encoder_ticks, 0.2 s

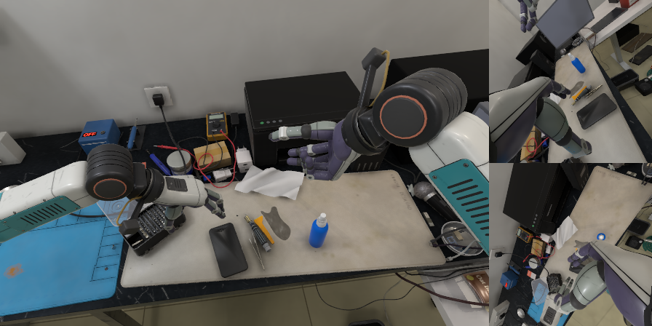R joints 83 83 -47 111 107 -81 132, 497 -310 342, 40 85 -34, 21 -45 -87, 69, tips 15 6 122, 24 89 123, 6 89 123, -8 31 79, -18 32 70. L joints 88 21 -77 101 81 -64 2, 488 -119 160, 0 -1 -100, -23 97 -1, 93, tips 15 10 122, 24 -103 119, 7 -105 123, -9 -32 78, -18 -32 70. Torso joints 296. Camera 155 -217 687, 68 -3 -74, -11 -99 -5
2992,2991,1511,3309,3269,1130,3547,69,15,6,122,24,89,123,6,89,123,-8,31,79,-18,32,70,3046,2281,1177,3198,2975,1322,2069,93,15,10,122,24,-103,119,7,-105,123,-9,-32,78,-18,-32,70,296

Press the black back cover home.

2992,2991,1510,3309,3268,1131,3547,69,15,6,122,24,89,122,6,89,123,-9,31,77,-18,33,71,3054,2289,1187,3202,2991,1309,2065,93,15,10,122,24,-104,119,6,-105,123,-9,-32,77,-17,-32,70,296
